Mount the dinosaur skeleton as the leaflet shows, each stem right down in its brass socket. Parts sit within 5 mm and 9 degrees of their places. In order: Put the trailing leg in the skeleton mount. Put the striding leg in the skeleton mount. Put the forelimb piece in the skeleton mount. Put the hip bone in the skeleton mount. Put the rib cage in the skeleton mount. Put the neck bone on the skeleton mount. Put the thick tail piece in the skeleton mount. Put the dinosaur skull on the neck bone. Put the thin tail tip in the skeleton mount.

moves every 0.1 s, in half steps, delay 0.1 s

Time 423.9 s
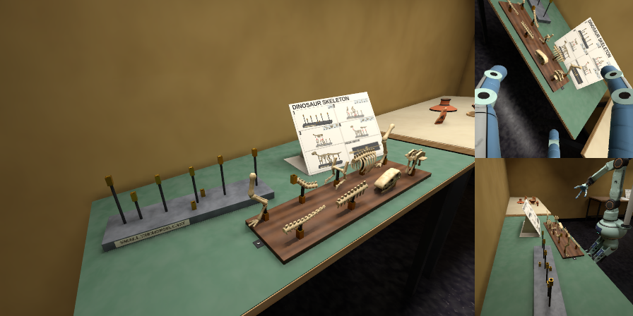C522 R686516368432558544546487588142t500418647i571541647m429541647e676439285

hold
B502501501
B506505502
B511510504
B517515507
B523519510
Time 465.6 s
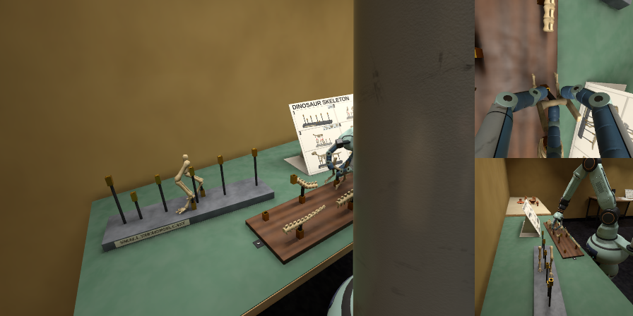C522 R576582410468592522501477597021t500482646i516510646m484510646e570453354

Rt500504500i496497500m504498500
Rt500504500i496497500m504498500
Rt500504500i496498500m499500500
Rt500504500i500501500m499500500
Rt500505500i500501500
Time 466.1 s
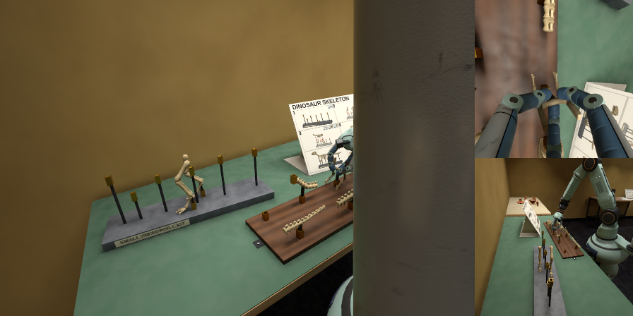C522 R576582410468592522501477597012t500489647i512506647m485509647e570453354

Rt500505500
Rt500501499i496498498m504498498
Rt500503497i492495496m509495496
Rt500504497i491494496m510494495
Ri493497497
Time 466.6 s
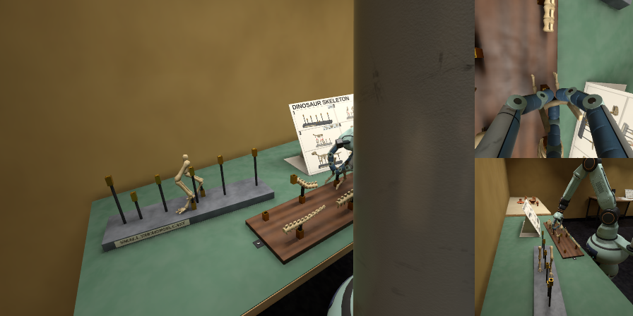C522 R576582410468592522501477597007t500491646i509504645m486508646e570453354

Rt500504498i495499498
Ri495500498
hold
R500498500
R500490500
R500480500
R500474500
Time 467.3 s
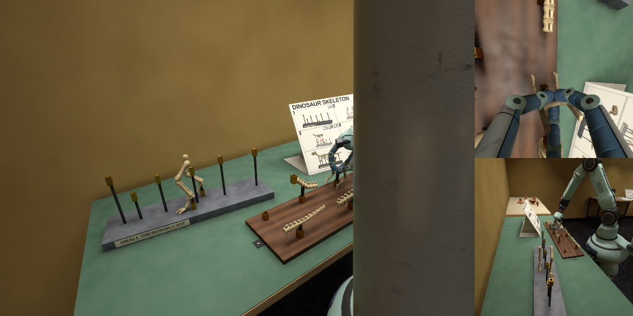C522 R576580410469592522501477597006t500491646i508504645m486508646e570452352

R498466499
R494454498i494501498m508494496
R486444499
R462440495
R439438488
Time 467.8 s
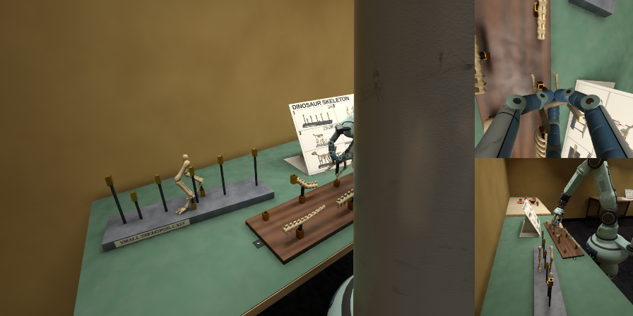C522 R571567410469592522501477597007t500492646i508504645m486507646e564446342

R422440485
R409444483
R403450484499502502500
R397452482500504503500
R398458480
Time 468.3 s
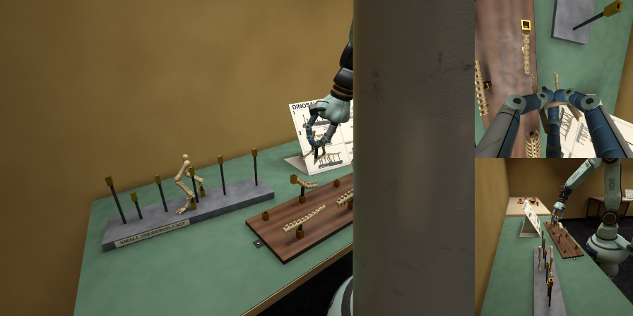C522 R547552405470593522503477597007t500492646i508504645m486507646e555441324

R396460479500502503500
R395464481499502502500
R393466481499502502500t499504498i495501498m509493495
R393470481500502503500
R391470480500504503500
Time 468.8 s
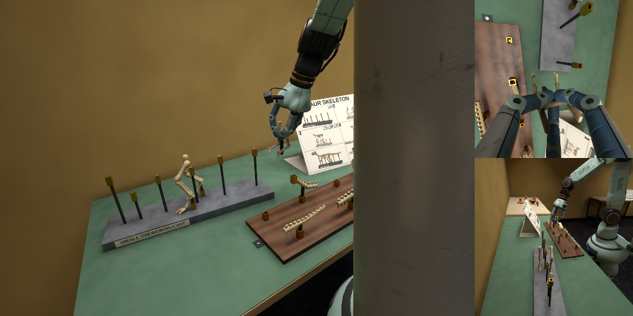C522 R519543399470593523505477597006t500492646i508504645m486507646e554439313

R389472479
R391476480498502503500
R389480479498502503500
R389482479499502502500
R386482479500502503500
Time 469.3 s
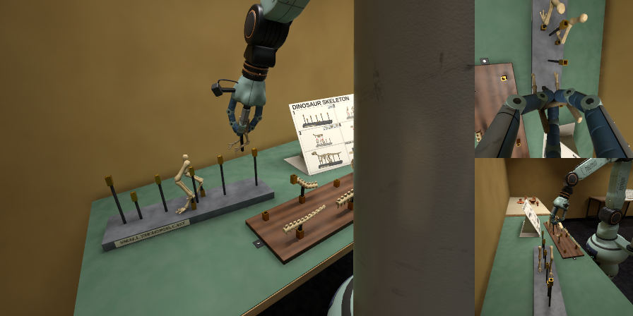C522 R490536393471593524508477597006t500492646i508505645m486507646e554440316

R389486479500502503500
R389490479499502502500
R389492479499502502500
R388496478499502502500t499503498i496502499m509494495
R388500478499502502500
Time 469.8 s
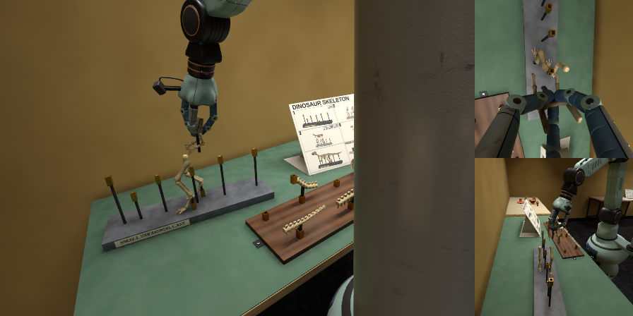C522 R460533388472593525511477597007t500492645i508505645m486507646e542442324

R389506479500502503500
R391512480500502503500
R394522480499502502500
R398532480499502502500
R411546482
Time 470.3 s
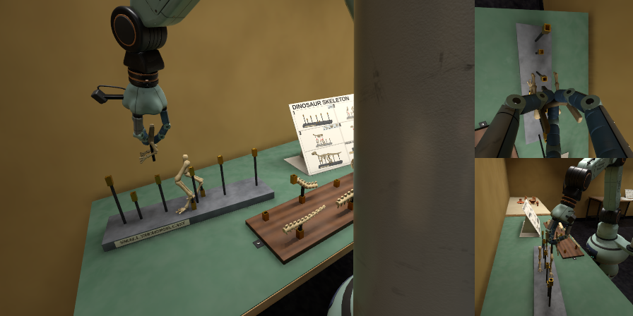C522 R431537382473593525514478597007t500491645i508505645m486507646e522451331

R426556486
R451558492
R474554496
R488544496
R498532499
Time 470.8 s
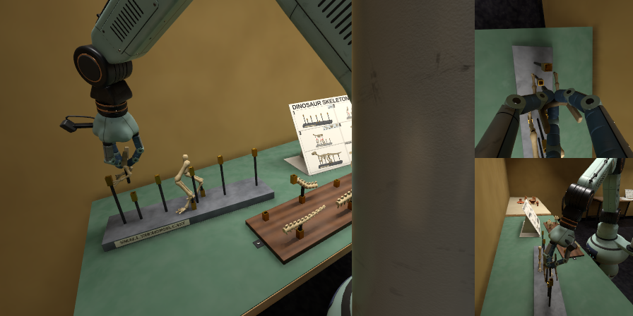C522 R419551380473593525514478597007t500491645i508505645m486507646e510459334

R502518501
hold
R500500500
hold
R500500500503500500500
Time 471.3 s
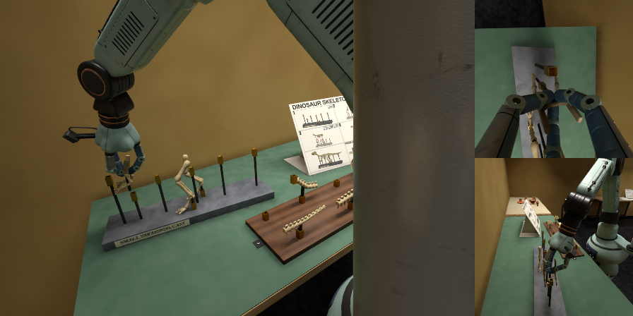C522 R419554380472593525514478597007t500491645i508505645m486507646e509459334

R500502500508496496500
R498504499510494493500
R498508499506496495500
R500510500
R502510501
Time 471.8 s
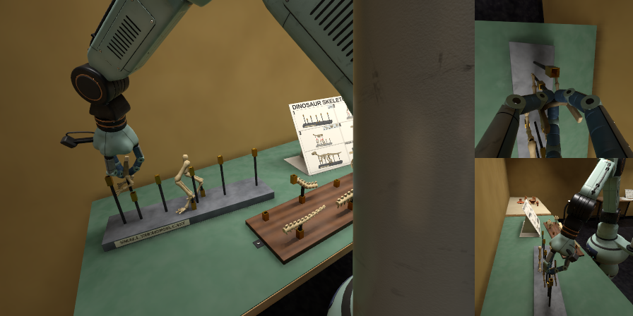C522 R419555380474592530510472596007t500491645i508505645m486507646e508460334

R502510501
R500508500
R500510500
R500510500
R500512500
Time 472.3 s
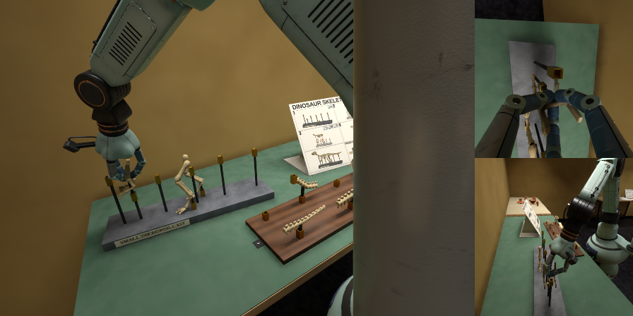C522 R419558380474592530510472595007t500491645i508505645m486507646e507461334

R500512500
R500512500
R500510500
R500510500
R500508500
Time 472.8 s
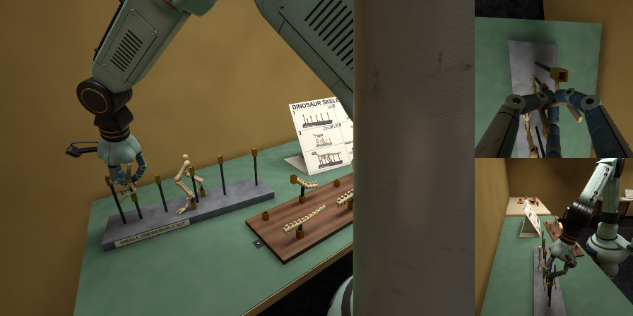C522 R419561380474592530510472595007t500491645i508505645m486507646e506462335

R500506500
R500504500
R500504500t499503499m510494494
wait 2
Rt499502499m508495495
Rt500501499i498500499m504497498
Rt500499500i501500500m499500500
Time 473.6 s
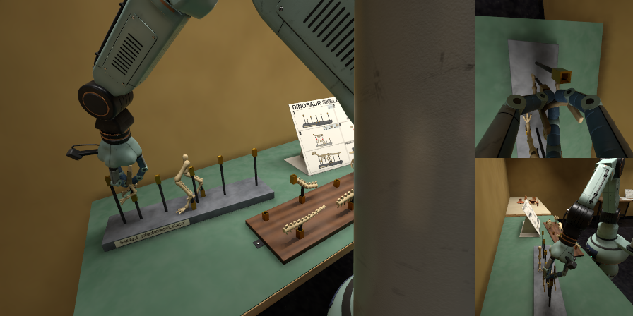C522 R419562380474592530510472595006t500492645i508505645m486507646e505462335

R500502500t500497500i502501500m498501500
Rt500495500i504503500m497502500
Rt500490501i507505501m495504500
R500500500i507504501m496503500
Rm500500501
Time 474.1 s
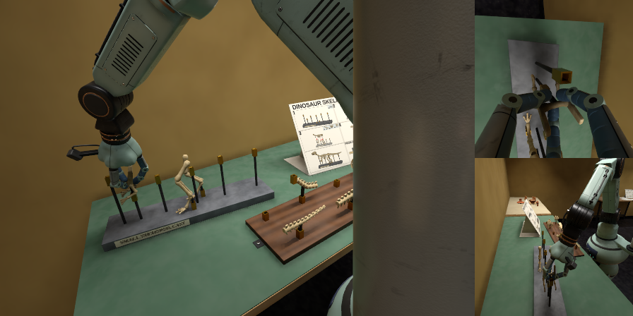C522 R419562380474592530510472595019t500484646i513508646m481510646e505462335

Rt500498501
Rm502499500
Ri501500500
hold
hold
R502488497t500491500i508504500m493504500
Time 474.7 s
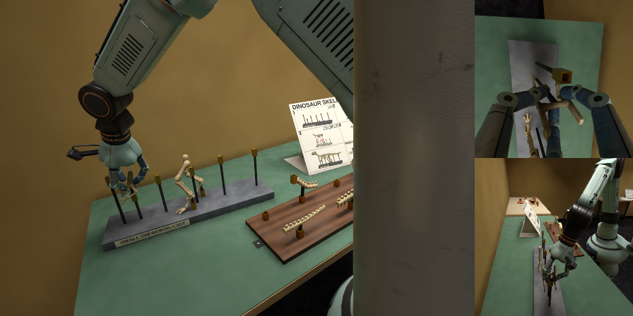C522 R419562380474592530510472595024t500480647i517510646m482510646e505462335

R507476493t500481500i517510500m484510500
R517462490
R527454490
R550458496
R572464506500504497500t500499500
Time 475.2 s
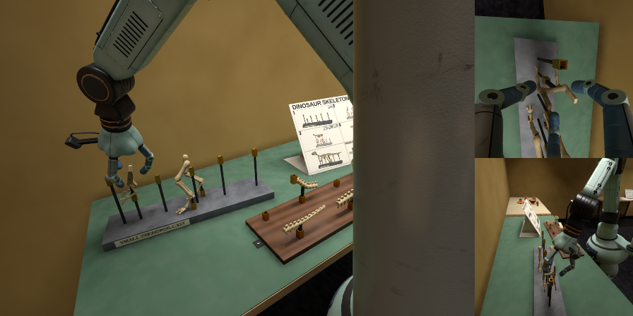C522 R426553378474592530510472595061t500462647i533519646m467519646e514455332

R589472513497508498500
R600480516495510496500
R605486519495512496500
R605490522494516495500
R604494524493520493500
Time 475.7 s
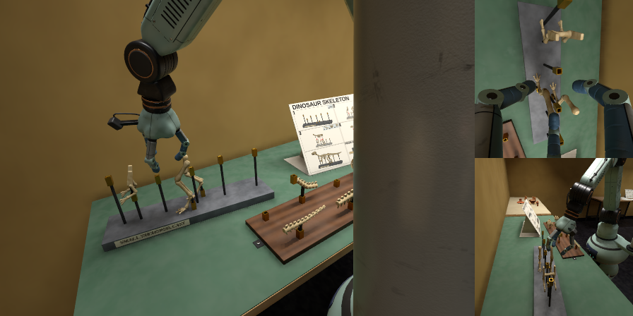C522 R456547383480594528521476595062t500461647i534520646m466520646e532446329

R606496525491524491500
R601498524490526493500
R604498524490526493500
R604500524490526493500
R604502526490526493500
